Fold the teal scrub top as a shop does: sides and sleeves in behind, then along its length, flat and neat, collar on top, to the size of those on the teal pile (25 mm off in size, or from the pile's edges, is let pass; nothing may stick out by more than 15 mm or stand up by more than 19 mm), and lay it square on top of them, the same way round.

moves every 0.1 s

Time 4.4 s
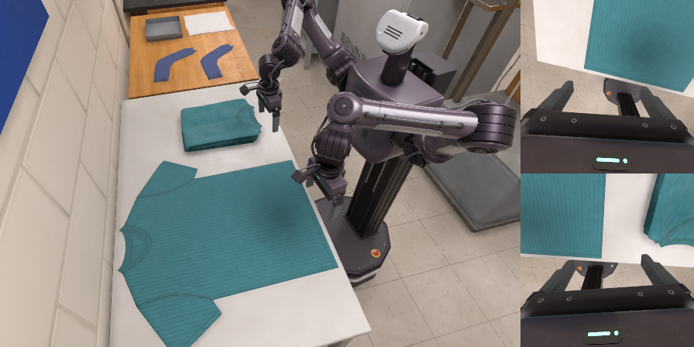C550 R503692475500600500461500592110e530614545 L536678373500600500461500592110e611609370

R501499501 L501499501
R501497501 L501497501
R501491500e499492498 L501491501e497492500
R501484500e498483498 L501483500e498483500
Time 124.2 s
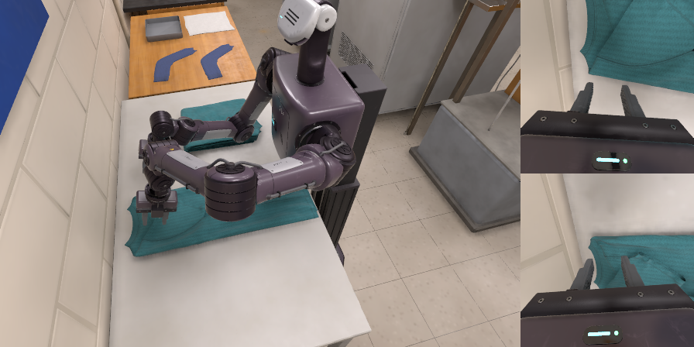C550 R398713430465593491591536522044e476709486 L411713379471596493593529523046e482617338

R485514492502500494500 L482514499502500495500
R486514493502500494500 L484515499501500495500
R487515493501500494500 L485515499501500495500
R488515493501500494500 L486515499501500495500
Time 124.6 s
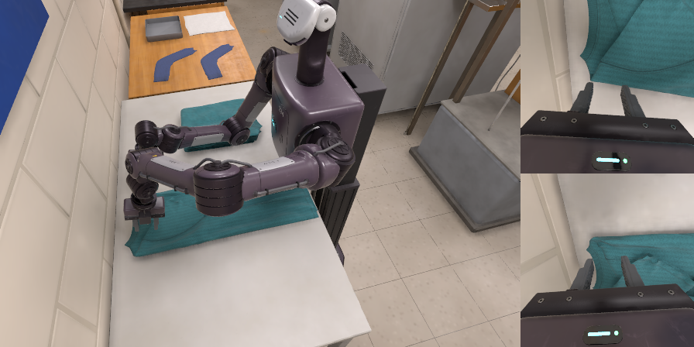C550 R392719427473596494593527523044e472706478 L404719378479598495595522523046e476622344

R489516493501500494500 L487515499502500495500
R490516493501500494500 L488516499502500495500
R491517494502501494500 L489517499501500495500
R492517495502500494500 L490517499501500494500
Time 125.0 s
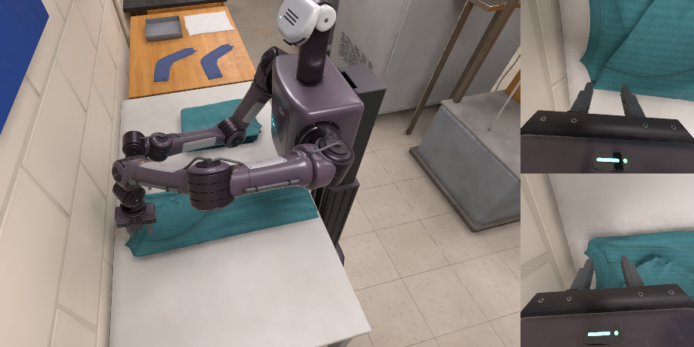C550 R387728423485599497596516523044e469702471 L397728378488599497596512524046e470629351

R492518496501500493500 L491518499501500494500
R493518496501500493500 L492519500501500495500
R494519495502500494500 L494520500502500495500
R495520495502500494500 L495520499502500495500
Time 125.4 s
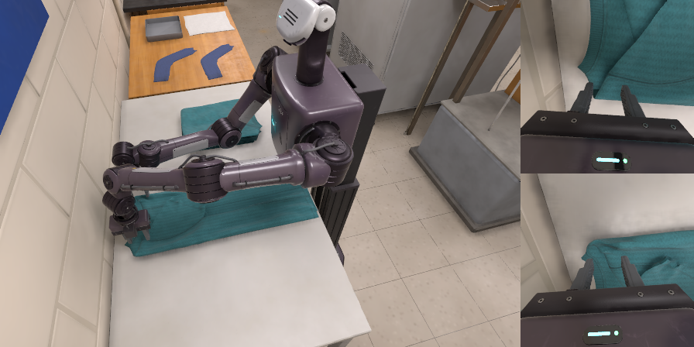C550 R383737421495600499597505523044e465697465 L393737377497600500597503524046e466638362

R496519497501500494500 L496519499501500495500
R497516497501500495500 L497517500500500496500
R499512499501500496500 L499512501500500498500
R500507500 L501506501501500499500
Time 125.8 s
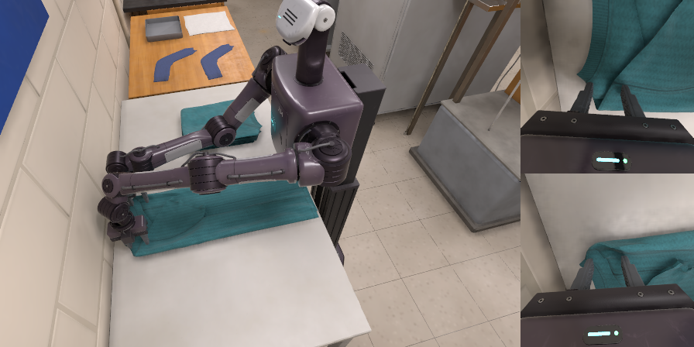C550 R381744420503600501597497523044e461691461 L391744377503600501597497523046e464650376

R501502500500500499500
R502499500 L504500500
hold
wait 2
R501499501
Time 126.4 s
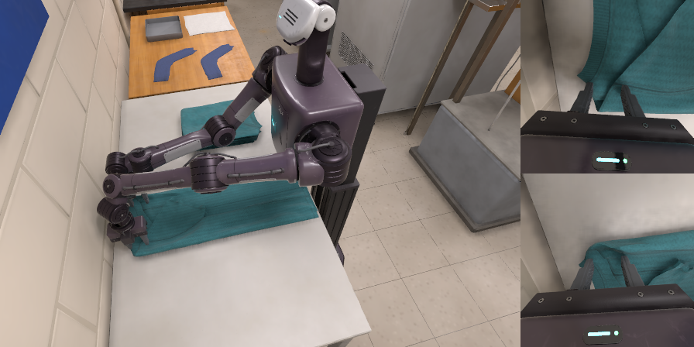C550 R382745420504600501597496524044e461690460 L390745377503600501597496523046e464653378

hold
L506498499
L507497499
hold
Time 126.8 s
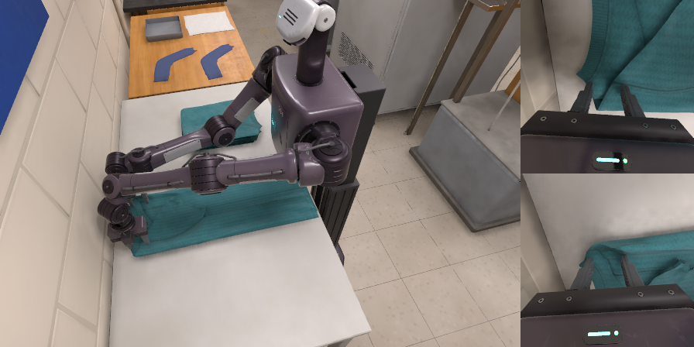C550 R381745420504600501597496523044e461690460 L391744377503600501597496524046e464651377

hold
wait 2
R502500501 L504500500
R502501501 L504501500
R502502501 L504502500
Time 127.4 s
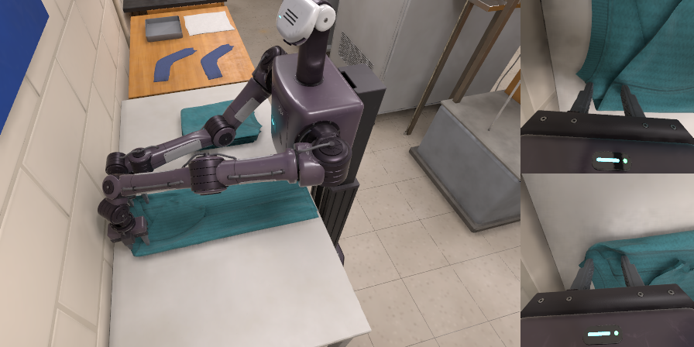C550 R382745420504600501597496523044e461690460 L391745377503600501597496523046e464652377

R502502501 L504502501
R502502501 L505501501
R501502501500500500497 L505501500500500500497
R501503501 L504502499
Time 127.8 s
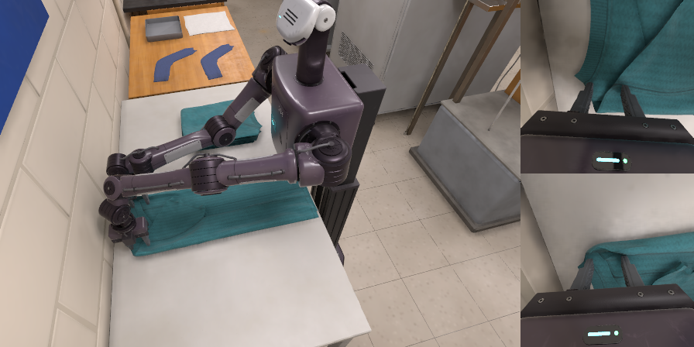C550 R382747420504600501597496523044e461690460 L391746377504600501597496523046e464653377

R502503500 L504502500
R502503501 L504501500500500500508
R502503501 L504501500
R502503501
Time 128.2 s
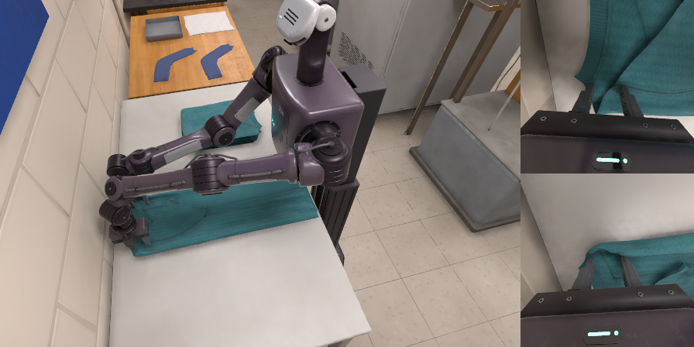C550 R381747420504600500597496524042e461689460 L391747377504600501597496523043e464654378

L503502500
R502504501500500500503
L504502500
hold
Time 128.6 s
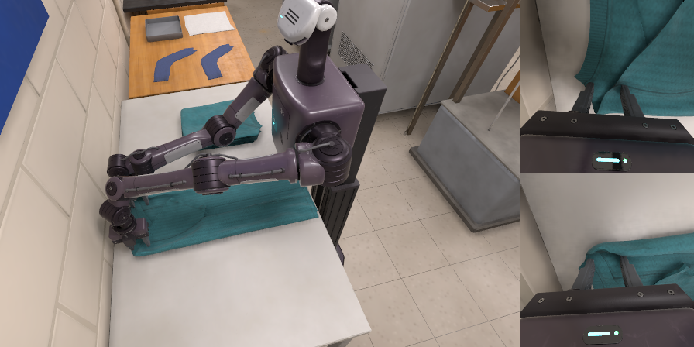C550 R381747420503600500597497524042e461689460 L391747377504600501597496523044e464654379

hold
hold
R502503501501500500497
hold
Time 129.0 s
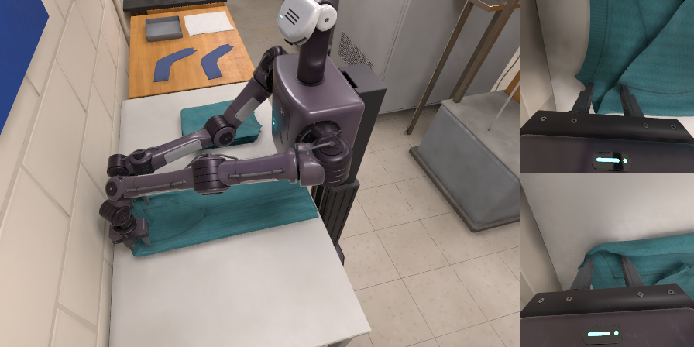C550 R381747420503600501597497524044e460689460 L391747377504600501597496523044e464654379

hold
R502503501500500500509
hold
hold
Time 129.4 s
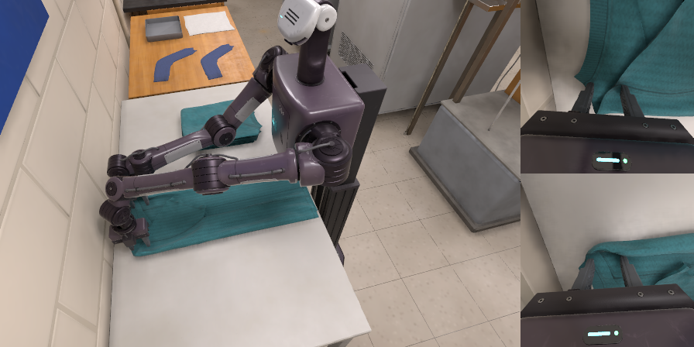C550 R381747420503600501597497524042e461689460 L391747377504600501597496523044e464654379

hold
hold
hold
hold
R502504501500500499497 L504502500499500500497
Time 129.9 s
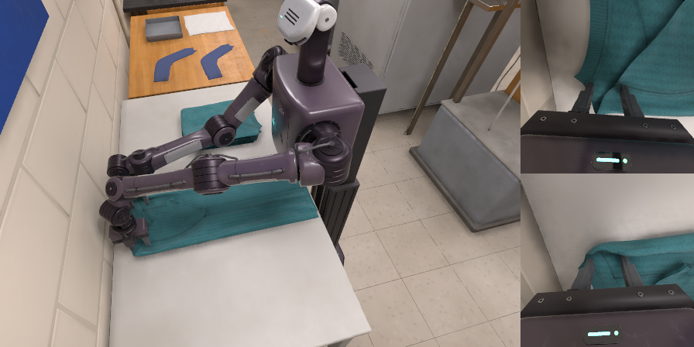C550 R381747420503600501597497524043e460689460 L391747377504600501597496523044e464654378

hold
R502504501500500500500 L504503500500500500500
R502504501500500500496 L504503500500500500508
L504503500500500500497
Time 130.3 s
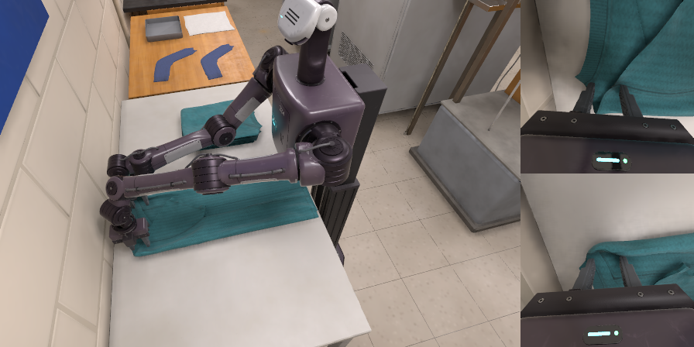C550 R381747420504600500597496524040e460689460 L391747377503600501597496523041e464654379

R502504501500500500497
hold
R502504502501500500497 L504503500500500500508
L503503500500500500497
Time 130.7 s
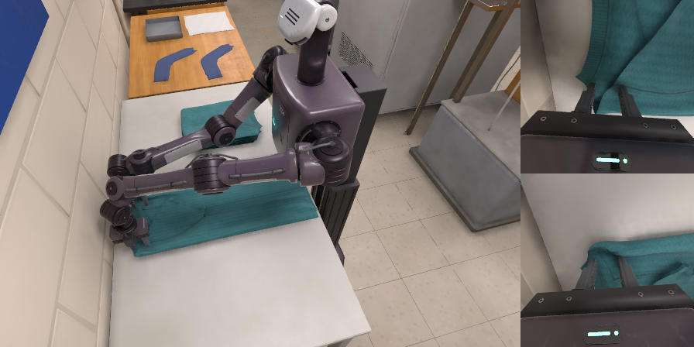C550 R382747420503600501597497524034e460689460 L391747377504600501597496523038e464654379

R502504501500500500497
R502503501
R501503502500500500497
hold
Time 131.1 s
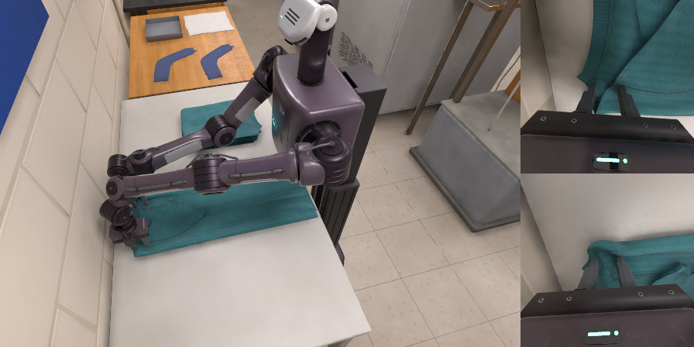C550 R382747420503600501597496524029e461689460 L391747377504600501597496523035e464655379

R501504501500501500497 L503503500500500500497
hold
R501503501500500500497 L503502500500500500497
hold
